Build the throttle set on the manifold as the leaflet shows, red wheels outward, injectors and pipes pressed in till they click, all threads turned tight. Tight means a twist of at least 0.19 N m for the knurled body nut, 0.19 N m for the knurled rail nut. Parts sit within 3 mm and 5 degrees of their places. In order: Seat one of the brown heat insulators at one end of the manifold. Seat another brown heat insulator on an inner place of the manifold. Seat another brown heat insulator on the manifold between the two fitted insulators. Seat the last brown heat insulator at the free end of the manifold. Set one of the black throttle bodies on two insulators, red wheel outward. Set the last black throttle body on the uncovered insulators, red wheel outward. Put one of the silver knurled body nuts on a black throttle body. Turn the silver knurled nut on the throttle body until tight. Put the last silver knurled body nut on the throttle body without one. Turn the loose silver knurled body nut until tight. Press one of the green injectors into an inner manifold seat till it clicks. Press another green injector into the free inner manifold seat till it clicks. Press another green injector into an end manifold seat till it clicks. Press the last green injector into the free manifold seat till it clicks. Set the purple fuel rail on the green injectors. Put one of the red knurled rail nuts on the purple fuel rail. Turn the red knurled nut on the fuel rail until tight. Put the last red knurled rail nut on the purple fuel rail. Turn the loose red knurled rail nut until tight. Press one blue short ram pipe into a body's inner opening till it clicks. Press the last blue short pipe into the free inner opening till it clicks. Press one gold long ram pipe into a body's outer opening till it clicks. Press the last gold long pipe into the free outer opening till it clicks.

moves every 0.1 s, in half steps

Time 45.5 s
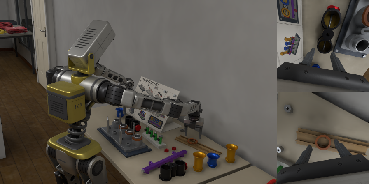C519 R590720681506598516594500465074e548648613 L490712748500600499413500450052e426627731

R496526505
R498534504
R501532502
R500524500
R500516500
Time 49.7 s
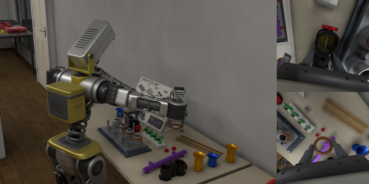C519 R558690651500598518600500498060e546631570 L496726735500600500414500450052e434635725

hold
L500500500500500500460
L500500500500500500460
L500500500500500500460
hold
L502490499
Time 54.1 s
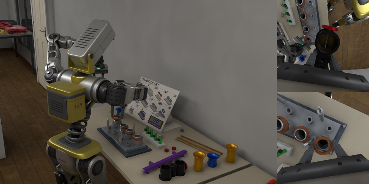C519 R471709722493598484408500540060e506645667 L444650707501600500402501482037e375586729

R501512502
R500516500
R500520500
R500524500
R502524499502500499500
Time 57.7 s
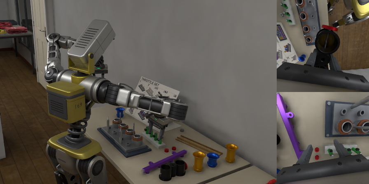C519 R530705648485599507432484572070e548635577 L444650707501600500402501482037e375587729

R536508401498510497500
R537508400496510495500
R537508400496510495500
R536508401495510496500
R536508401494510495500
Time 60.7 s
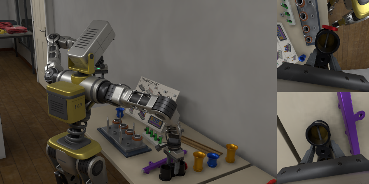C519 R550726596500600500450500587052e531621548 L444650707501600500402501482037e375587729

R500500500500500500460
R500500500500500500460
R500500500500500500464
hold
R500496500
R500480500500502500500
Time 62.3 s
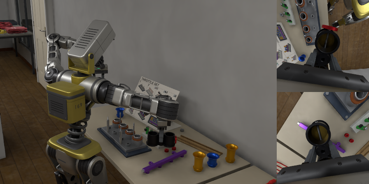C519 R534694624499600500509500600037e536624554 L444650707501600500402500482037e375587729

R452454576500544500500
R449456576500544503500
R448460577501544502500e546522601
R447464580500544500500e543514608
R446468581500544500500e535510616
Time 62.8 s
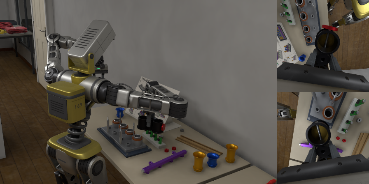C519 R520683645498600500548501588037e549631579 L444650707500600500402500482037e375587729

R443474580500544500500e522512623
R442478579499542498500e512508626
R440488580500542497500e502504623
R443498580500540497500
R452512569500534500500
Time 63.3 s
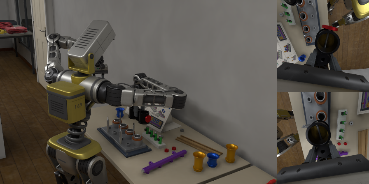C519 R505680667500600499578501562037e551633612 L444650707500600500402500482037e375587729

R461524552500528500500
R477530530502518499500
R490526513502510499500
R497514502
hold
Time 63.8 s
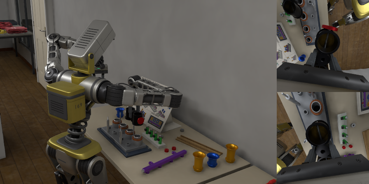C519 R499686675500600500587500550037e548638623 L444650707501600500402501482037e375587729

hold
R500496500
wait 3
R500504500
R498512501
R500518500
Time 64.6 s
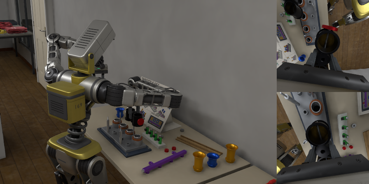C519 R499688675500600500587500550037e548638623 L444650707501600500402500482037e375587729

R500520500
R500526500
R499534498
R499544498
R500548497
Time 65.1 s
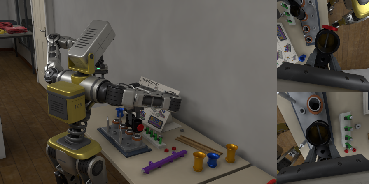C519 R499698675500600500587500550037e547643622 L444650707501600500402501482037e375587729

R500544500
R500536500
R500528500
R500520500
R499516498
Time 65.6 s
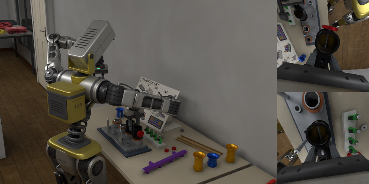C519 R499708675500600500587500550037e546647621 L444650707501600500402500482037e375587729

R499510498
R500504500
hold
hold
R500502500500500500513
hold
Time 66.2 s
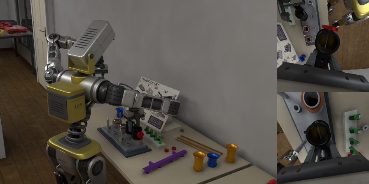C519 R499709675500600500587500550050e546648621 L444650707501600500402501482037e375587729

hold
hold
R499496498
R499480498
R500460500
R503432500499504498500
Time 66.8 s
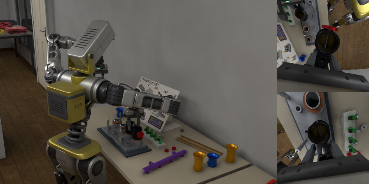C519 R499705675500600500587500550050e546647621 L444650707501600500402500482037e375587729

R510416503498510497500
R535430514494526495500
R564460525491540492500
R582490533493546490500
R586512538496546491500
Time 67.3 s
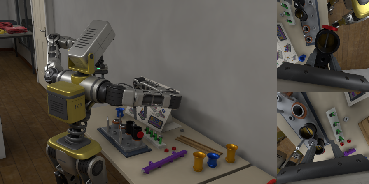C519 R511691680505600494597497525050e548639623 L444650707501600500402501482037e375587729

R586528541501546494500
R581538542502546496500e498504504
R576542541506548498500
R570546543509550498500
R560550540509552498500
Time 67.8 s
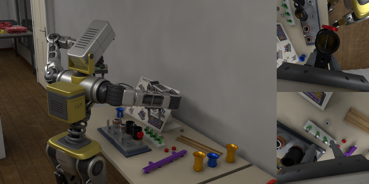C519 R532700691505600494598494480050e547641624 L444650707501600500402501482037e375587729

R552552536508554501500
R541554532508556501500
R531560524508554501500
R520564517507544502500
R510562510504534502500
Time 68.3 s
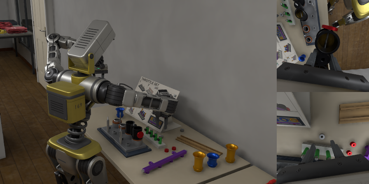C519 R543716698501600499577499437050e543649628 L444650707501600500402501482037e375587729

R504550505501520502500
R500536503500508500500
R500518500502502499500
hold
hold
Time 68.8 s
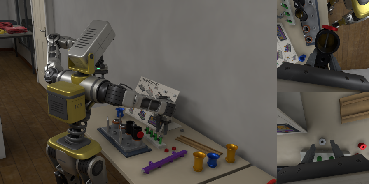C519 R543724699500600499571499429050e541653629 L444650707501600500402501482037e375587729

hold
hold
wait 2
R500512503
R498526507501500502500
R496532505
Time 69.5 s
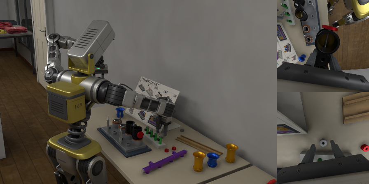C519 R543728700500600500571500429050e540654630 L444650707501600500402501482037e375587729

R500530500
R499524498
R499516498
hold
hold
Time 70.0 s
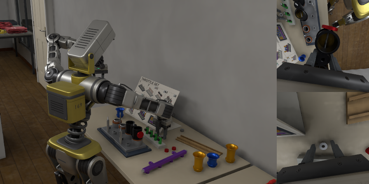C519 R543732700500600500571500429050e539656631 L444650707501600500402501482037e375587729

hold
R500500500500500500460
R500500500500500500460
R500500500500500500462
hold
R500488503502498499500 L500498497500494500500
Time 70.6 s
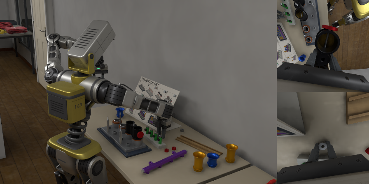C519 R543732700500600500571500429025e539656631 L444650707501600500402501482037e375587729

R500470507503496498500 L502500493499484498500
R494442515508490497500 L506506488496468495500
R478416524510482497500 L511514482496454491500
R458404521508478497500 L514520482495444486500e496492495
R444406512500478497500 L515520484495442486500e495490494
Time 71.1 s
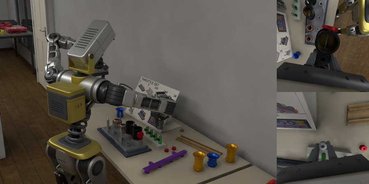C519 R538715704502600506579502439025e542650629 L446654703507600498413505451037e375586728

R435410504494482499500 L515518486496442485500e498488491
R430412497491482502500 L517518490498442487500e506486491
R435418496490484503500 L518516491498440487500e512482489
R444428499492484503500 L518516494499440488500e519478486
R460448503495486504500 L518514497498440491500e527474482
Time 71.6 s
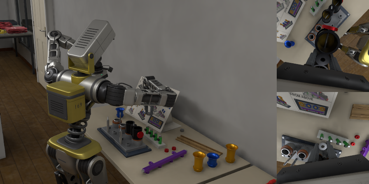C519 R521693704501600500588499452025e542640635 L451659701519598504453512412037e378581726

R474474505498488501500 L519514498500440493500
R488494504 L518514501500440493500
R497500502500496500500 L517514502501440494500
L518512504501438494500
R500500500 L519512506500438497500e553472470
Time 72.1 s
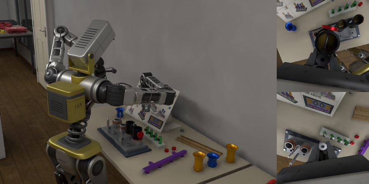C519 R518689705500600500591499458025e541639637 L456664701519597515509514401037e389574720

L518512507499440498500e554476469
L518512507499440498500
L519510508499440498500
L517512510497440500500
L517514510496440498500
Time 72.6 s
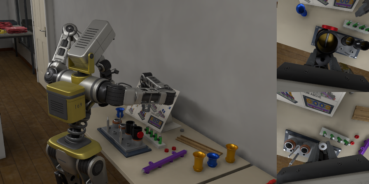C519 R518689705500600500591499458025e541639637 L461668704509597522561512421037e403570714

L518514511496440498500
L520512513494440499500
L521514512493440498500
L521516512493440498500
L522516513490440497500
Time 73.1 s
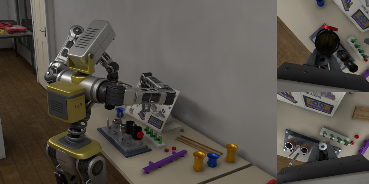C519 R518689705500600500591499458025e541639637 L466673707498598519594508466037e414573713

L524516515489442496500
L524518515491442494500e511540534
L524522515491442494500e505552546
L525526516490442493500e502556546
L524528515488446491500e504544532
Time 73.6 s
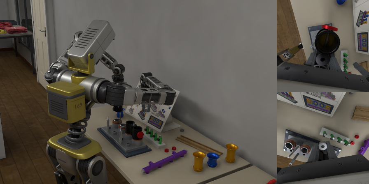C519 R518690705500600500591500458025e541639637 L473679711496600507598503520037e417584722

L520528513491452492500e502540526
L514526509494462495500e502538523
L509524506495474496500e505526514
L504516502498486497500
L502506499
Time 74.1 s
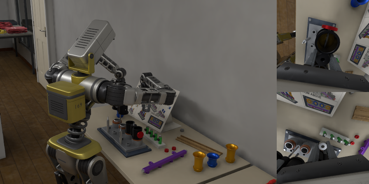C519 R518689705500600500591500458025e541639637 L476686713500600500587500550037e418592727

hold
L500496500
hold
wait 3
L500504500501498502500
L500510500
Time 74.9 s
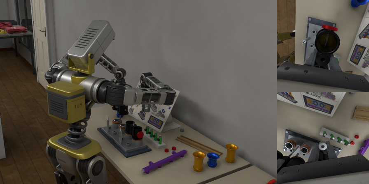C519 R518689705500600500591499458025e541639637 L476687713500600501587500550037e418592726

L500516500500498500500
L500518500
L500526500
L500536500e510530510
L500544500e509542516
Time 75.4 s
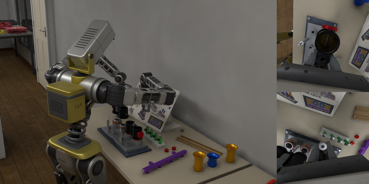C519 R518689705500600500591500458025e541639637 L477694713499600501586500551037e421596727

L498548501e511542512
L500544500e508540511
L500536500e504540512
L500526500e502528509
L497522500
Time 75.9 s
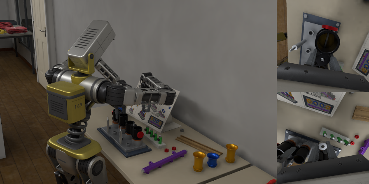C519 R518689705500600500591500458025e541639637 L477706713499600500586500551037e422607731

L499516498
L500512500
hold
hold
hold
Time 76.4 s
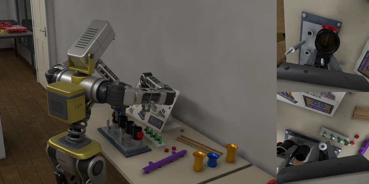C519 R518689705500600500591500458025e541639637 L477709713500600500586500551037e423609731

L500502500500500500513
hold
hold
hold
R497500500500494500500 L499490498
R496500501500484500500 L499472498
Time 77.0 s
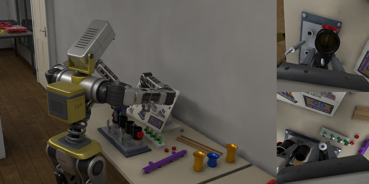C519 R517690705500600500591500459025e541639637 L476708713500600500586500551050e423609731

R490500503500468500500 L500446500
R484500505500452500500 L498420501
R481500504501442502500 L478422511500506500500
R478500504501440502500 L446450528500514500500
R476500505500438500500 L421478542500518500500e410492527
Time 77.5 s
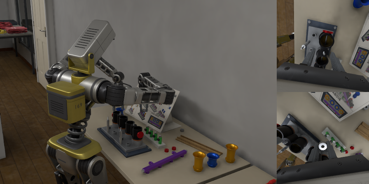C519 R513690706500600500600500502025e540639639 L471692716500600501589500547050e412599732

R476500505500438500500 L413492548500518500500e397516532
R478502504500440500500 L412496549500518500500e387530530
R478502504500440500500 L413494548500518500500e386540521
R476500505500438500500 L413492548501518502500e387536510
R476500505500438500500 L412490549500518503500e393528498
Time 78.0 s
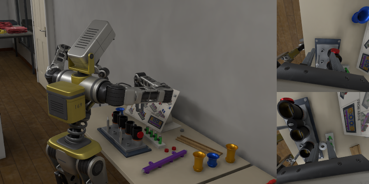C519 R507690707500600500582500557025e538638642 L448690729500600501595499531050e382606739

R478500504500440500500 L418490544498516501500e400532490
R478500504500440500500 L430494537500514500500e416528485
R476498505500440500500 L447502530501510502500e442518486
R476498505500440500500 L467510520501508502500
R476500505500438500500 L484512509
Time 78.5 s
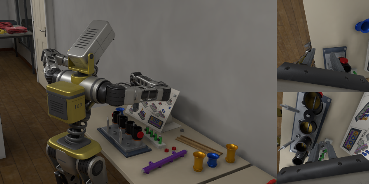C519 R501690709500600500539500592025e536637646 L431689738500600501598500519050e362612735

R476500505500438500500 L494508502
R476498505500440500500 L498502501500500500500
R476498505500440500500 L500500500
R476498505500438500500
R476498505500438500500
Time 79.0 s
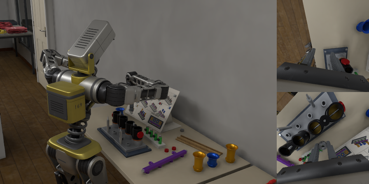C519 R494690710500600500482500598025e533636649 L430690739500600500598500518050e362613735

R475498504500440500500
R475500504500440500500
R476500505500438500500
R476498505500438500500
R475498506500440500500
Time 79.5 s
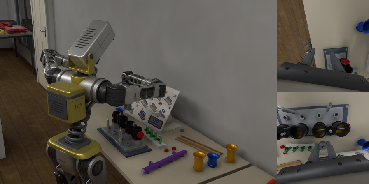C519 R488689711500600500431500573025e530635653 L430690739500600500598500518050e362613735

R474498505500440500500
R476500505500440500500
R476500505500438500500
R476500505500438500500
R476502505500440500500
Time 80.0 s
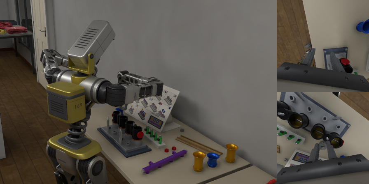C519 R481689713500600500403500524025e526634656 L430690739500600500598500518050e362613735

R480504503500444500500
R482506503500450500500
R487508502500460500500
R494512502500472500500
R497510502501484502500
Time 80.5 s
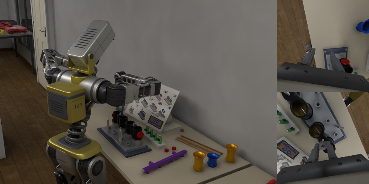C519 R477692713500600500402500482025e524634658 L430690739500600500598500518050e362613735

R498506501
hold
hold
hold
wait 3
R500506497499500498500
